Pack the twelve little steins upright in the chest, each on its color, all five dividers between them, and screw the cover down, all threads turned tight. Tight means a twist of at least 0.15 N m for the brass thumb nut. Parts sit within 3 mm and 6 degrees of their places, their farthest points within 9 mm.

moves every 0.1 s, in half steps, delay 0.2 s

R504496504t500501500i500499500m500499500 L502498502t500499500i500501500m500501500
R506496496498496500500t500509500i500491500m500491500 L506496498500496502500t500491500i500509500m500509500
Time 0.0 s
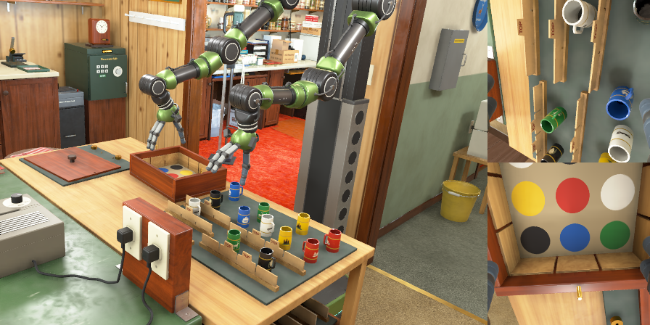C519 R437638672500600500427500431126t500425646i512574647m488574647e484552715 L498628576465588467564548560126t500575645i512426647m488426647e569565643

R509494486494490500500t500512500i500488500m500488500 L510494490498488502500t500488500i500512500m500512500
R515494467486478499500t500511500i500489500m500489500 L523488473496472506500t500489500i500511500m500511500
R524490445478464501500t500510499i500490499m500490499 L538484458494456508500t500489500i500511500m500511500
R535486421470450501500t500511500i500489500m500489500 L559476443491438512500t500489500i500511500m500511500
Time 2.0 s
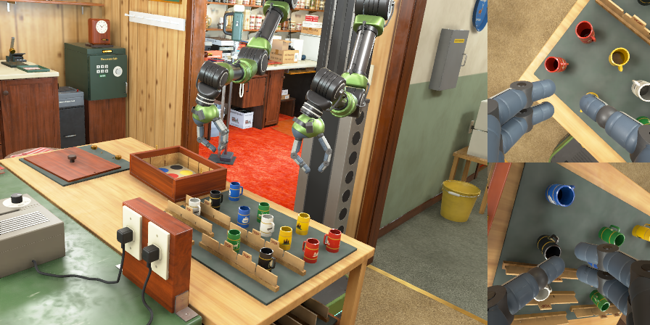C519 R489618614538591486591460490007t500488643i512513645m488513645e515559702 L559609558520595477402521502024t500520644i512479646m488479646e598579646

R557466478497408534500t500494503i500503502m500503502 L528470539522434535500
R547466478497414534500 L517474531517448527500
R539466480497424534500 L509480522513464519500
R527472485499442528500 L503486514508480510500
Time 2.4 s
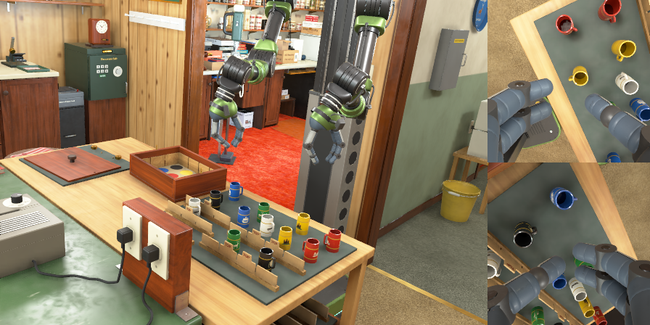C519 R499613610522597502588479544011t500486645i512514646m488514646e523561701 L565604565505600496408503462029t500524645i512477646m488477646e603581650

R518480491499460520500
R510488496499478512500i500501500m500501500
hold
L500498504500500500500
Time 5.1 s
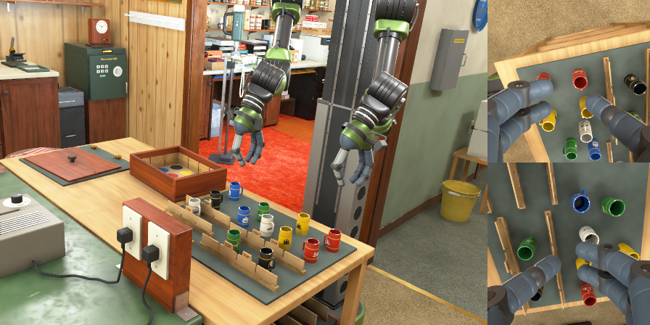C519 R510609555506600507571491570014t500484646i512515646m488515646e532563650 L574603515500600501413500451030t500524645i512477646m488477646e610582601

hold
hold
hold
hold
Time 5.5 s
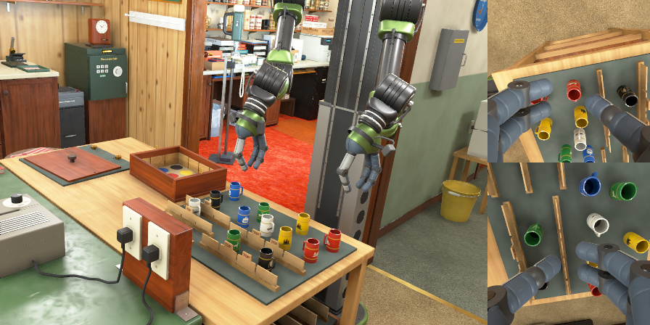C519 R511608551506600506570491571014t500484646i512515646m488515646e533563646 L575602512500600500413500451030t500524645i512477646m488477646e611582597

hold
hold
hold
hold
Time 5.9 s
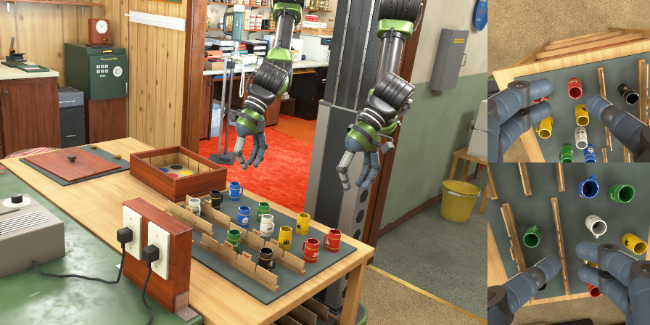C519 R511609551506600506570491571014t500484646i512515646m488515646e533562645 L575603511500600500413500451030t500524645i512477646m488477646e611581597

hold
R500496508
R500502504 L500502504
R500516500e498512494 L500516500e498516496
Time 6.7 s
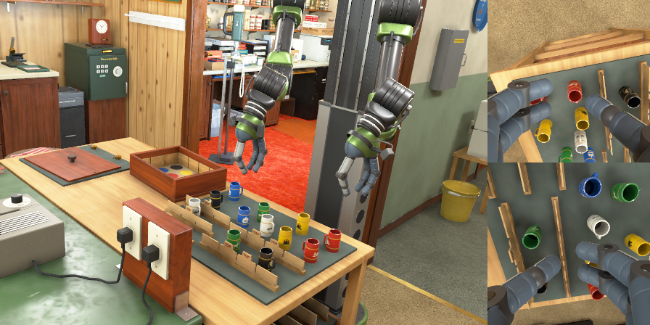C519 R511614551506600506570491571014t500484646i512515646m488515646e533567645 L575608511500600500413500451030t500524645i512477646m488477646e611587597

R500552506e498548498 L500550506e500550498
R500548504e498546496 L500548504e498548498
R500548504e498546496 L500548504e498548498
R500546502e498546496 L500546502e498548496
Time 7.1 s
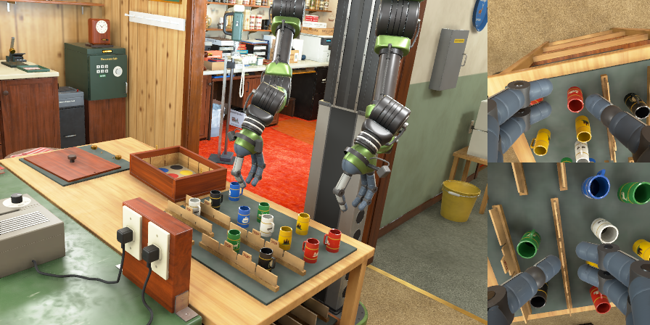C519 R511624551506600506570491571014t500484646i512515646m488515646e533576645 L575618511500600500413500451030t500524645i512477646m488477646e611596597

R500546502e498546496 L500546502e498548496
R500546502e498546496 L500546502e498548496
R500546504e500546496 L500546504e500548498
R500540504e498546496 L500538504e498546494
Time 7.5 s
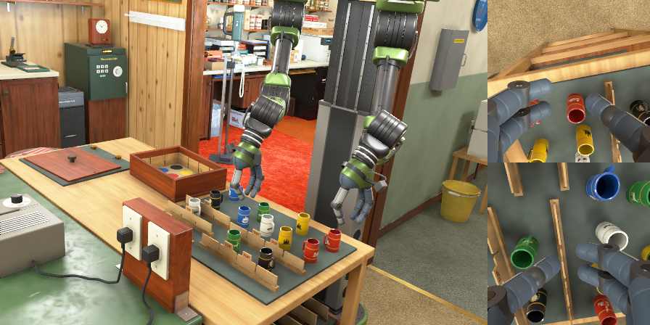C519 R511633551506600506570491571014t500484646i512515646m488515646e533585645 L575627511500600500413500451030t500524645i512477646m488477646e611605597

R500526504e498538496 L500526504e498538492
hold
hold
hold
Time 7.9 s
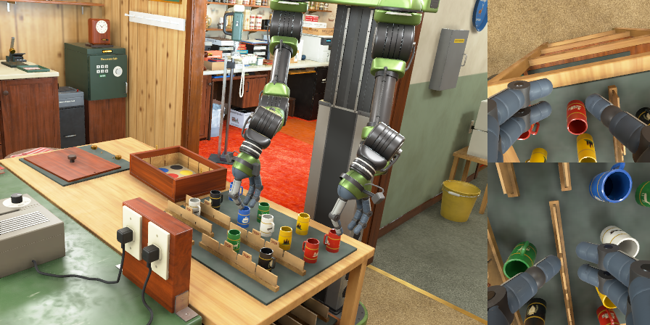C519 R511639551506600506570491571014t500484646i512515646m488515646e533592645 L575633511500600500413500451030t500524645i512477646m488477646e611612597

L502498504
hold
hold
R496516502
R492536500500498500500
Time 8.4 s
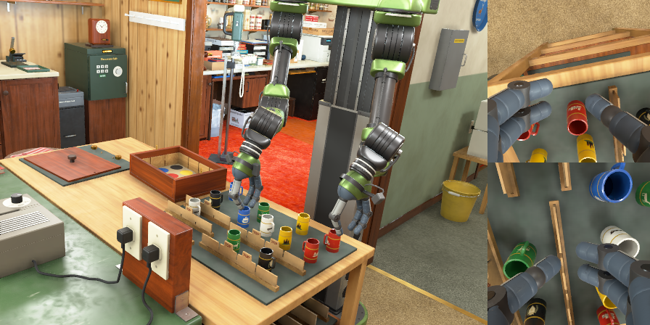C519 R511639551506600506570491571014t500484646i512515646m488515646e533592645 L575633511500600500413500451030t500524645i512477646m488477646e611612597

R490566500
R490586498500498500500
R492584500
R496564502t500505500i500496500m500496500
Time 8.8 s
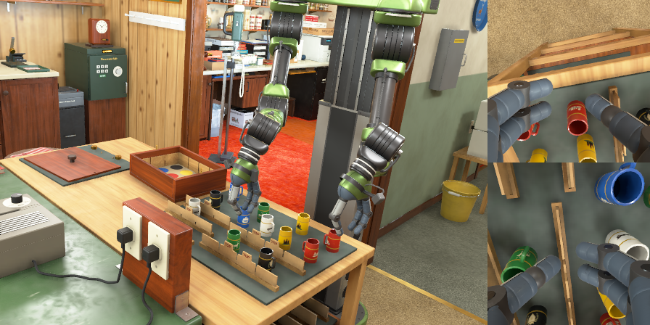C519 R510647550506600507570491571014t500484646i512515646m488515646e532592645 L575633511500600500413500451030t500524645i512477646m488477646e611612597

R500536504i500495500m500495500
R502516504t500505500
Rt500505500i500495500m500495500
Rt500505500i500495500m500495500
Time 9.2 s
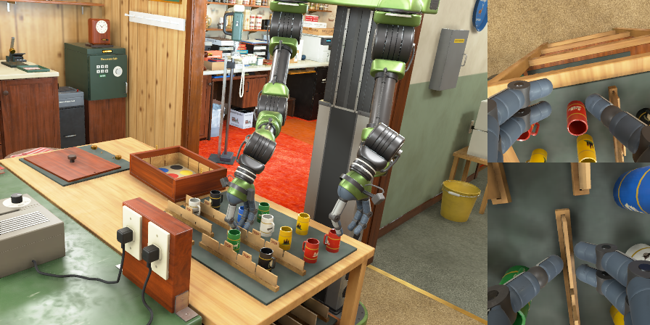C519 R509658550506600507569491571007t500488646i512512647m488512647e532591644 L575633511500600500413500451030t500524645i512477646m488477646e611612597

Rt500505500i500495500m500495500
Rt500502499i500499499m500499499
Rt500511494i500492496m500492496
R500496504t500520488i500485492m500485492
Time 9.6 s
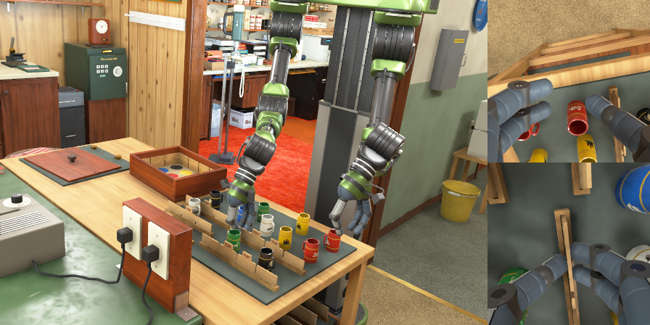C519 R509658550506600507569491571000t500491646i512508647m488508647e532591644 L575633511500600500413500451030t500524645i512477646m488477646e611612597

R500484502t500526483i500480489m500480489
R500466502t500524485
R500440502i500480490m500480490
R500418504t500523486
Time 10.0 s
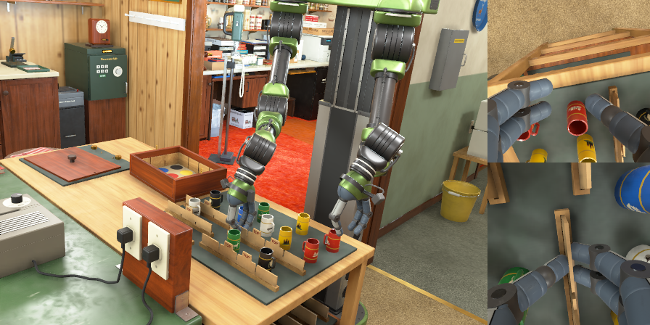C519 R509657550506600507569491571000t500494644i512508646m488508646e532592644 L575633511500600500413500451030t500524645i512477646m488477646e611612597

R498396508
R493388518500498500500
R480408549500496498500
R466442583500494498500
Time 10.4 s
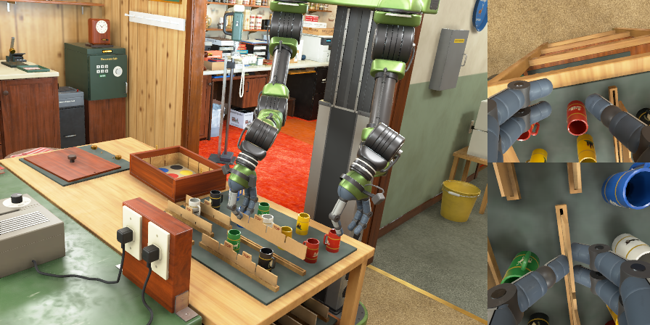C519 R509642550506600506569492571000t500494644i512508646m488508646e531592645 L575633511500600500413500451030t500524645i512477646m488477646e611612597

R455474610502494498500
R449490620502494498500
R447498622502494498500
R449502622500492496500 L500498502
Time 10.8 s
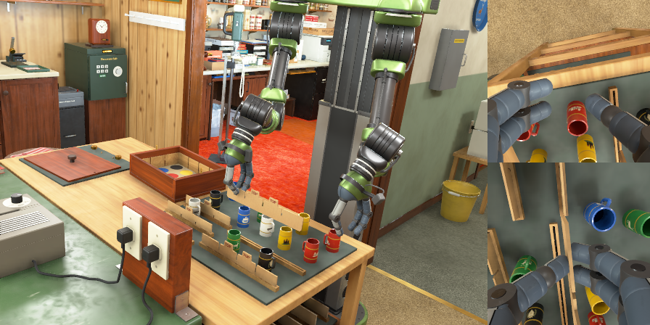C519 R503632564506600506567491574000t500494644i512508646m488508646e529602657 L575633511500600500413500451030t500524645i512477646m488477646e611612597

R451502618502492498500
R453502612502492498500
R462500588
R473500565
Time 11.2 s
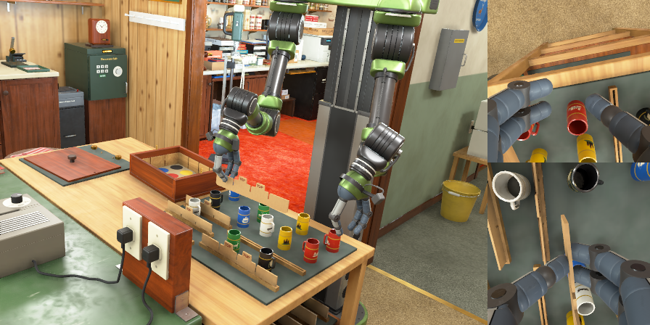C519 R494632586507600507563490577000t500494644i512508646m488508646e527610672 L575633511500600500413500451030t500524645i512477646m488477646e611612597

R486500535
hold
hold
hold
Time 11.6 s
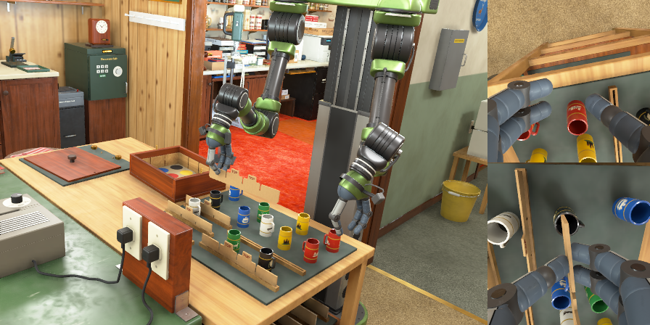C519 R490632596508599507562490578000t500494644i512508646m488508646e527613677 L575633511500600500413500451030t500524645i512477646m488477646e611612597

hold
hold
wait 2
Rt500522487m500479489
hold
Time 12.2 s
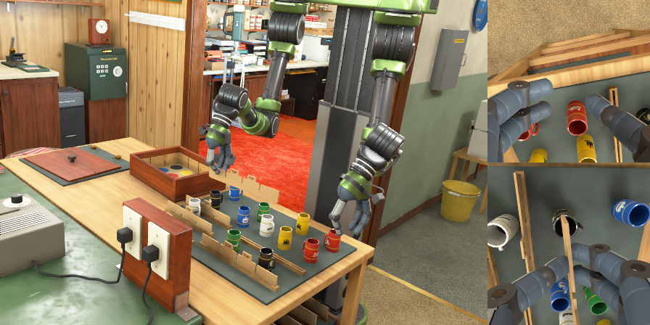C519 R490632596508599508562489578000t500494644i512508646m488508646e527613677 L575633511500600500413500451030t500524645i512477646m488477646e611612597

hold
R500498502 B500497499
B500489496
B501477492
R496500508498498498500 B501464488
B501454484
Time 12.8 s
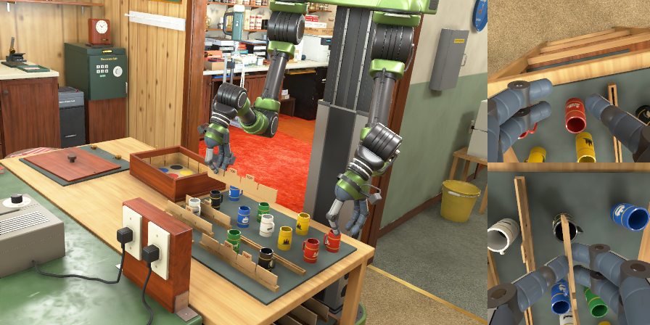C519 R486632600507599508563489577000t500494644i512508646m488508646e524613681 L570633514500600501412500452030t500524645i512477646m488477646e606612600

B501446480
R498498506 B501440478
B501437478
B501436478
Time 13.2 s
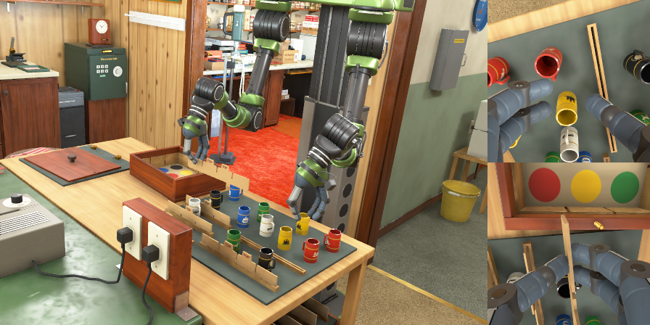C519 R463632623509599507567489574000t500494644i512508646m488508646e507613702 L543633533500600500410500457030t500524645i512477646m488477646e585612615

B501438478
B500442479
B500449481
B501457484
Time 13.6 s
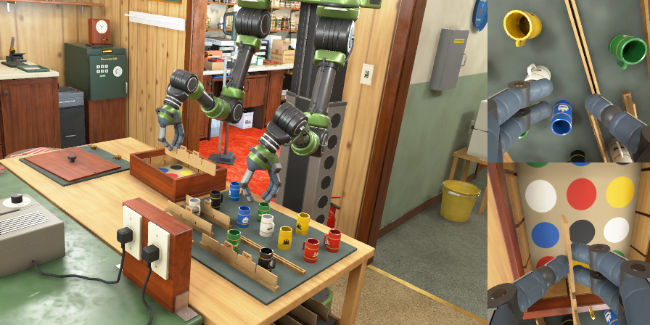C519 R440632651509599506571489569000t500494644i512508646m488508646e489613726 L513633556500600500407500463030t500524645i512477646m488477646e561612635

B501467488
B501479492
B500491497
hold
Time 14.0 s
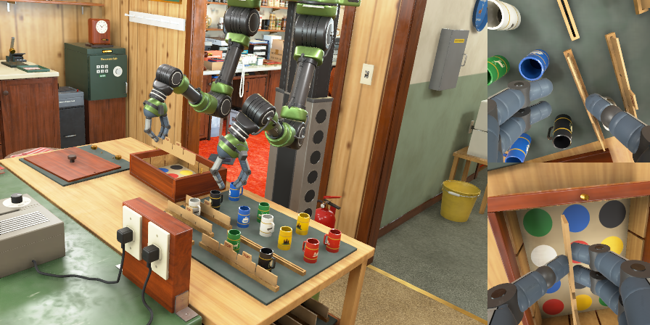C519 R428632669510599505574489566000t500494644i512508646m488508646e479613741 L497632570501600500406500467030t500524645i512477646m488477646e548612647

hold
hold
hold
hold
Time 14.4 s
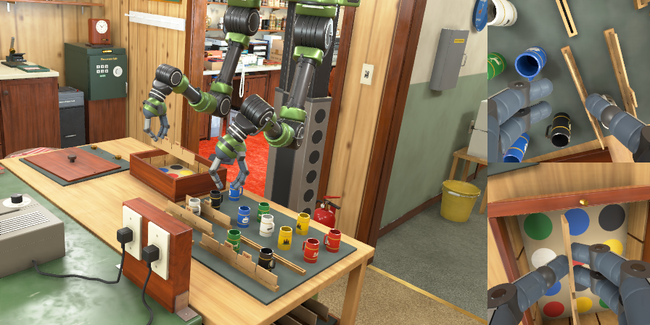C519 R429632667509599506574489566000t500494644i512508646m488508646e479613741 L498633569500600500406500467030t500524645i512477646m488477646e548612647

hold
hold
hold
R500510498t500521488i500479489m500479488
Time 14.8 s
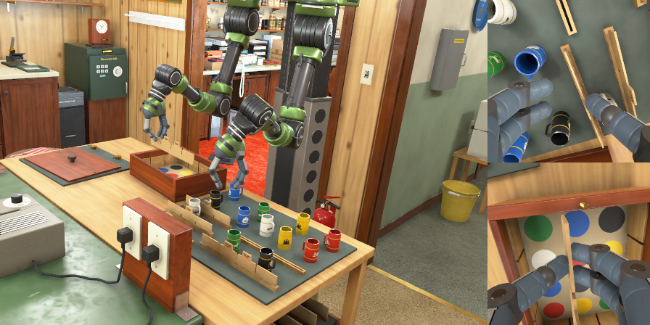C519 R428632668509599506574489566000t500494644i512508646m488508646e479613741 L497633570500600500406500467030t500524645i512477646m488477646e548612647

R498520494502500498500
R496528492
R496528492502500498500
R498520496
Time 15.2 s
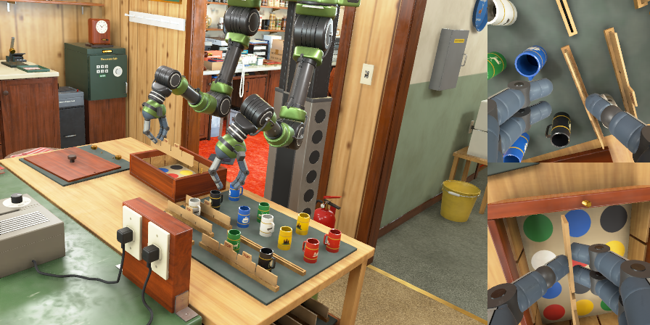C519 R428635667510599507574488566000t500494644i512507646m488507646e479612741 L498633570500600500406500467030t500524645i512477646m488477646e548612647

hold
hold
hold
hold
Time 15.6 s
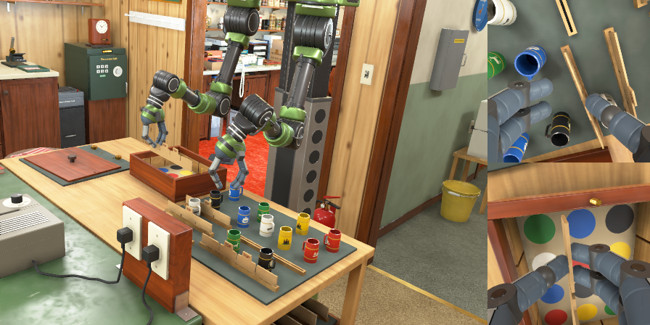C519 R427638666510599508574487566000t500494644i512507646m488507646e479612741 L498633570500600500406500467030t500524645i512477646m488477646e548612647

R500502504500500502500
R500508504
R502516504
R502522504
R502522504
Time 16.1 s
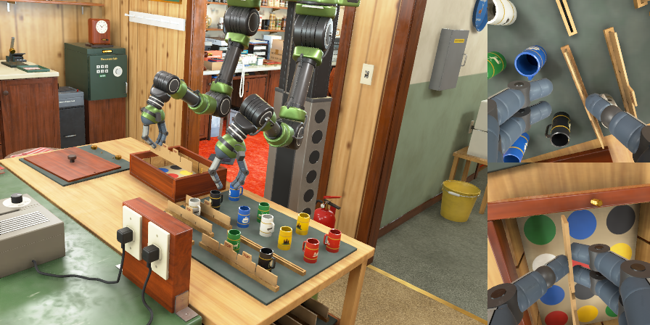C519 R427639666510599508574488566000t500494644i512507646m488507646e480613741 L498633570500600500406500467030t500524645i512477646m488477646e548612647

R500514502
R500506502
hold
hold
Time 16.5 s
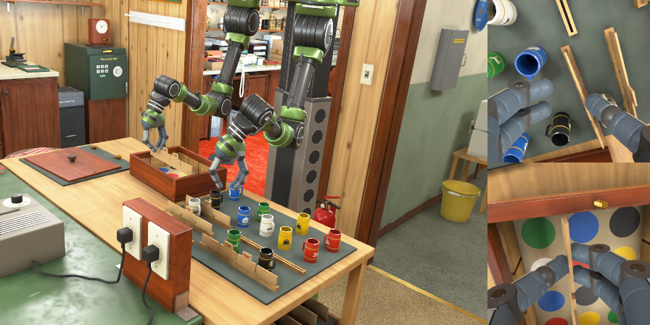C519 R428643666510599508574488566000t500494644i512507646m488507646e480613742 L498633570500600500406500467030t500524645i512477646m488477646e548612647

R500506504
R500516504
R500528504
R502538502
R502542502
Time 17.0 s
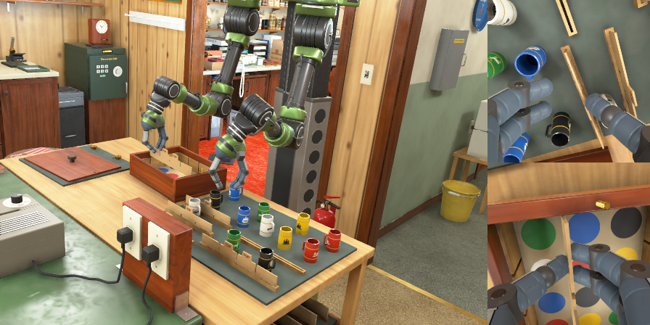C519 R427644666509599508574488566000t500494644i512507646m488507646e481613743 L498633570500600500406500467030t500524645i512477646m488477646e548612647

R502542502500498500500
R500540502
R500536504
R500528504
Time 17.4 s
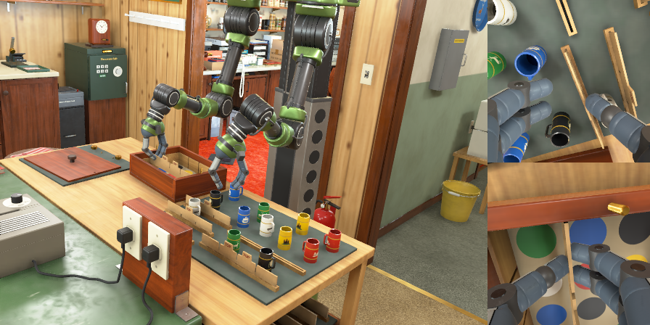C519 R428652666510599508574487566000t500494644i512507646m488507646e481614744 L498633570500600500406500467030t500524645i512477646m488477646e548612647

R500520504
R500512502
Rt500516492i500484492m500484492
Rt500506498i500494498m500494498
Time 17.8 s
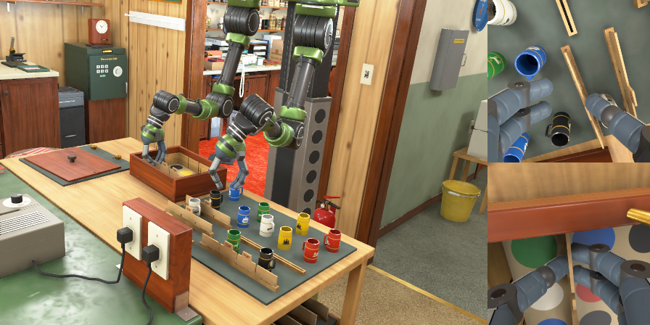C519 R427657666510599508573487567000t500494644i512507646m488507646e482614745 L498633570500600500406500467030t500524645i512477646m488477646e548612647

Rt500499500i500501500m500501500
Rt500498500i500502500m500502500
Rt500497500i500503500m500503500
Rt500497500i500503500m500503500
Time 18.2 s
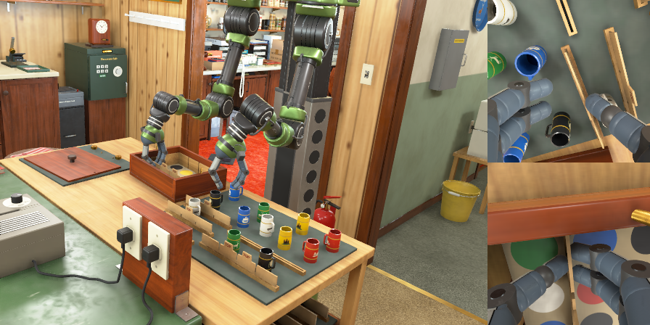C519 R427657666510599508573488567001t500491645i512509646m488509646e482614745 L498633570500600500406500467030t500524645i512477646m488477646e548612647

Ri500503500
Rt500497500m500502500
Rt500497500
Rt500497500i500501500m500502500
hold
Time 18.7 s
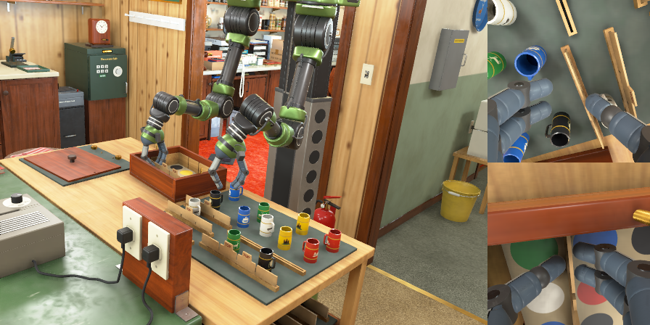C519 R427658666510599508573487567009t500486645i512513646m488513646e482614745 L498633570500600500406500467030t500524645i512477646m488477646e548612647

Ri500501500
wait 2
R502480504 L498498498494506498500t500496500i500504500m500504500
R502458504 L496498492488514495500
R500424504 L493496480476530489500t500495500
R496400508500502500500t500495500i500505500m500505500 L487494469465544484500t500495500i500504500m500504500
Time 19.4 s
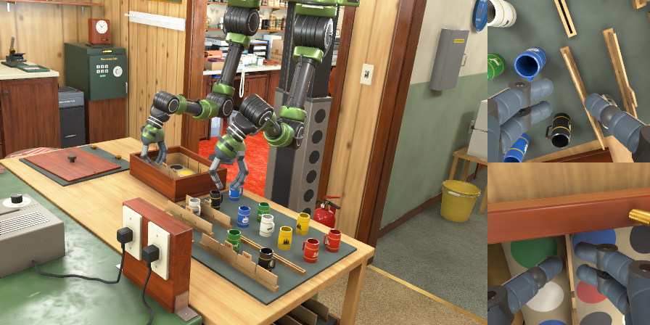C519 R428655666509599508573488567011t500485645i512514646m488514646e482614745 L497633569501600497405500470025t500521645i512480646m488480646e547612647

R485400521500506500500t500490500i500509500m500509500 L478488457453558478500t500496500i500504500m500504500
R474420541500512500500 L468484451445568476500t500497500
R461448558500524502500 L456476450441574473500i500501500m500501500
R451470572500534504500 L450470452441578471500t500491497i500506498m500506498
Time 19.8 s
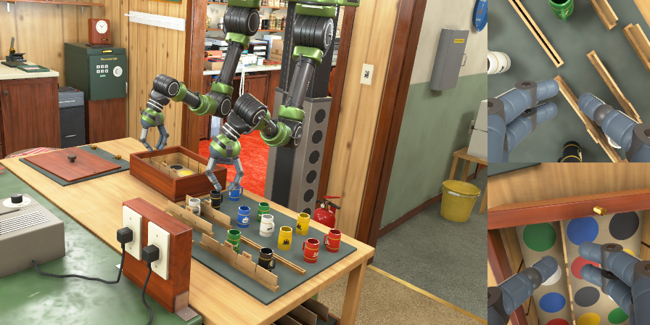C519 R425639669509599507576488564026t500478645i512520646m488521646e479613743 L494632561507595470400508501016t500516645i512484646m488484646e545611647

R442482586500542504500 L440464457441578471500t500498499i500501500m500501500
R436488597500544504500 L433462465441578471500t500493497i500506498m500506498
R431488603502546504500 L423460475443578471500t500502501i500499501m500499501
R429488605502546506500 L417456482443578471500t500496499i500502499m500502499
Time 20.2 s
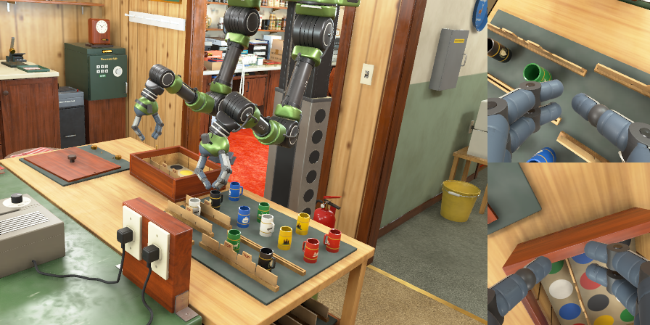C519 R415634683509600505589490545030t500476645i512523646m488523646e478614747 L483626552500577436414533540007t500511644i512487645m488487645e542611648

R429488603502544506500 L412456492443578471500t500505502i500497501m500497501
R431490603500544506500 L408456504443580469500i500499501m500499501
R431488603500544506500 L405458516443580469500
R431488603500546506500 L403460526445580470500t500502501
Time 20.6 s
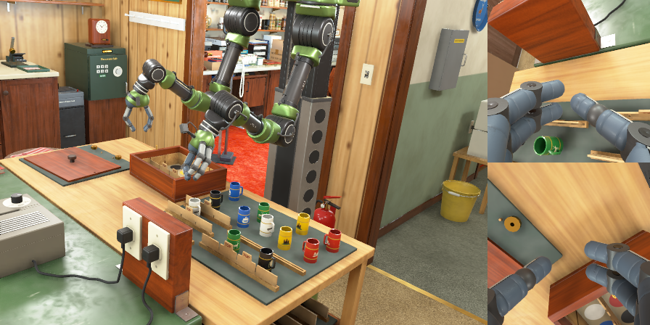C519 R403632702507600503598493518030t500476645i512523646m488523646e476615753 L467618549475553419448563557009t500513644i512486646m488486646e538610648

R429488603502546504500 L402466538445580470500
R429488603502546504500 L404470548447580470500
R431488603502544506500 L405478560447580470500
R431488603500544506500 L411482566447580468500
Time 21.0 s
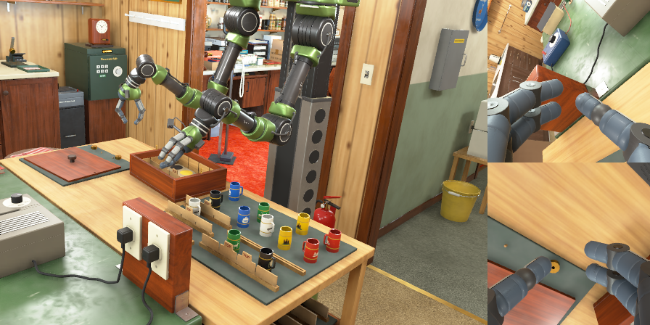C519 R390630720505600501599495490030t500476645i512523646m488523646e471614756 L449611555443533425489588547012t500515645i512486646m488486646e535609649

R431488603500544506500 L417490576447580468500
R436488597500544506500 L422494581447580468500
R448490580502536504500 L430502587447580468500
R463492556502526504500 L438508589447580468500
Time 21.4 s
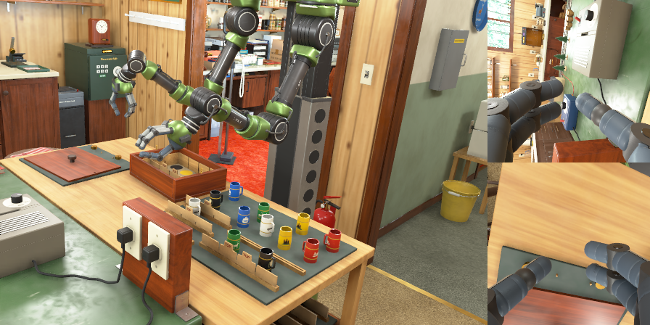C519 R378628739502600499593498463030t500476645i512523646m488523646e465612759 L432609568417526451523597512012t500515645i512486646m488486646e532609651

R481496533 L450516592447580466500
L458522592447580466500
L470528591450580464500
L478532589450580464500
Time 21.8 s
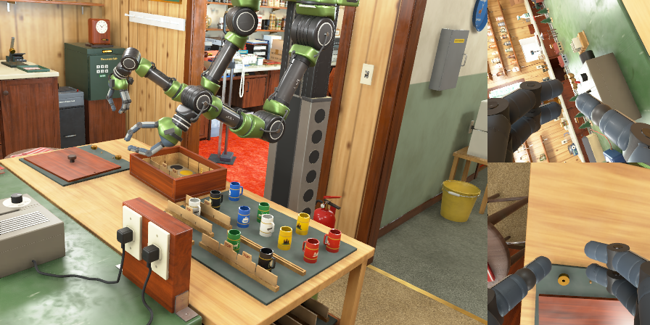C519 R372628746500600500588500452030t500476645i512523646m488523646e462611761 L422612586407534486537586465012t500515645i512486646m488486646e529608652

R502498500500500500500 L486536583450580464500
L495538578450580464500
L503540570450580464500
L511540563450578464500
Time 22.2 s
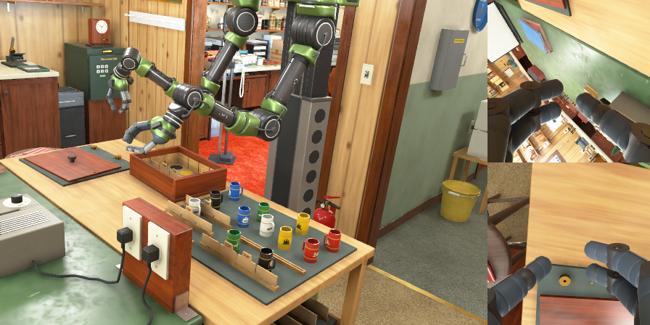C519 R372628746500600500588500452030t500476645i512523646m488523646e461611761 L419619602418555516526561425012t500515645i512486646m488486646e526607654

L518538555450578462500
L524538545448578462500
L526534535448578462500
L529532527450578460500
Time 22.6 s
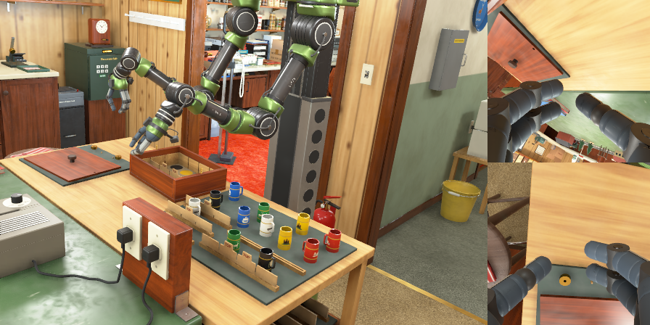C519 R372628746500600500588500452030t500476645i512523646m488523646e461611761 L422627612445578529494531405012t500515645i512486646m488486646e522607656

L529524515450578460500
L530520507450576460500
L526512499454570464500
L522506497459560468500
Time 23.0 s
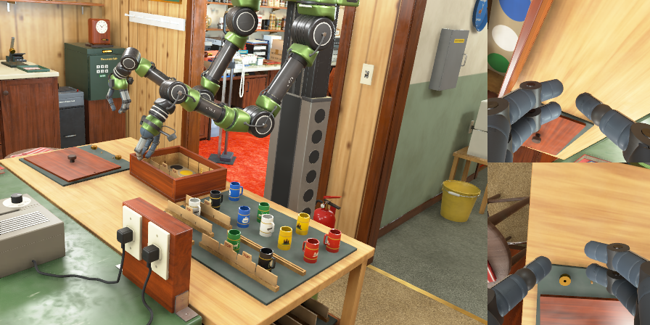C519 R372628746500600500588500452030t500476645i512523646m488523646e461611761 L427632615479596519453507412012t500515645i512486646m488486646e520606659

L516502495469544477500
L510500494481530485500
L506498496490514492500
L504498498496506496500
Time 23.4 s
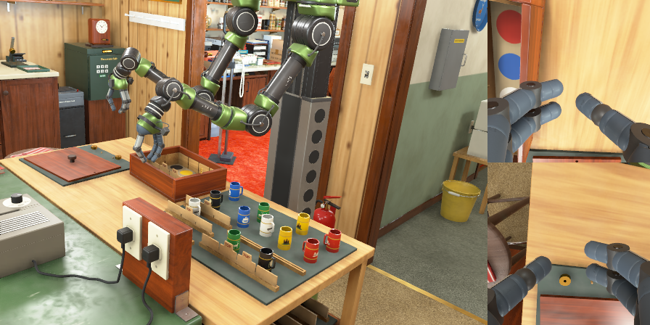C519 R372628747500600500588500452030t500476645i512523646m488523646e461611761 L430633614498600502429500430012t500515645i512486646m488486646e518606661

hold
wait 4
R504498498
hold
R504498498
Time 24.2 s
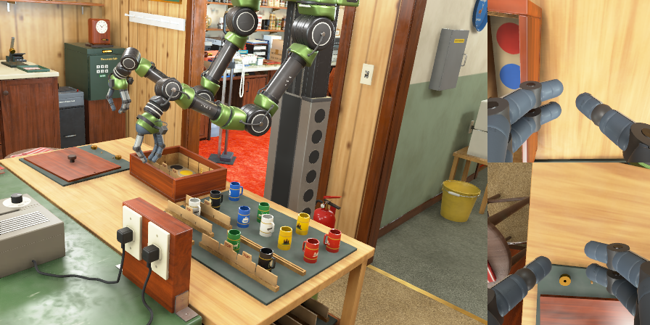C519 R372628746500600500588500452030t500476645i512523646m488523646e462611761 L431633614500600500427500432012t500515645i512486646m488486646e518605661

hold
hold
B500502500
B499508500
B497517500
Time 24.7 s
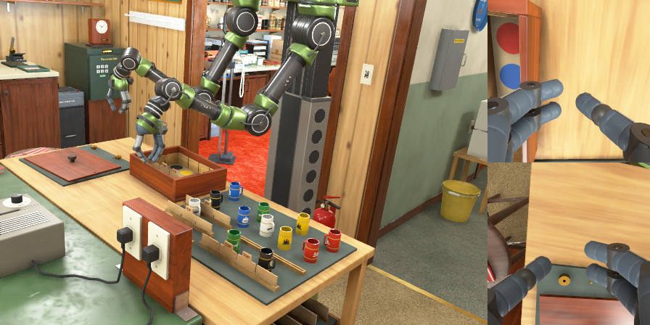C519 R373628746500600500588500452030t500476645i512523646m488523646e462611760 L431633614500600500427500432012t500515645i512486646m488486646e518605661

B496527500
B495536500
B493543500
B492550500
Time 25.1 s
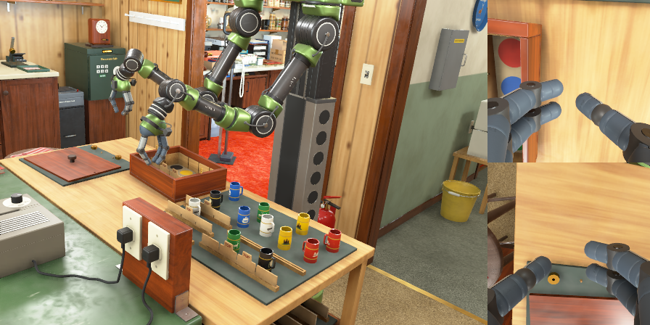C519 R380628739500600500588500452030t500476645i512523646m488523646e469611752 L438633606500600500427500432012t500515645i512486646m488486646e526605653

B492556500
B491560500
B490563501
B490566501
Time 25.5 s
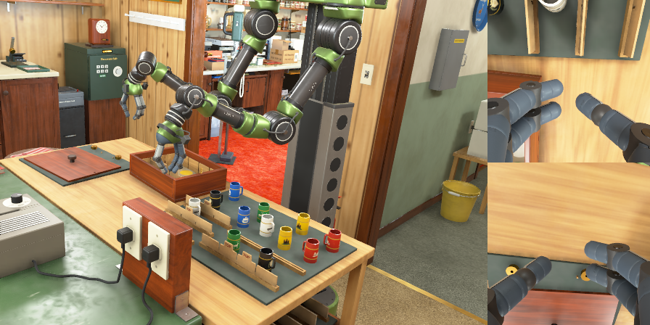C519 R397628721500600500588500452030t500476645i512523646m488523646e486611735 L455633588500600500427500432012t500515645i512486646m488486646e542605635

B490568500
B490568500
B490566501
B491563501
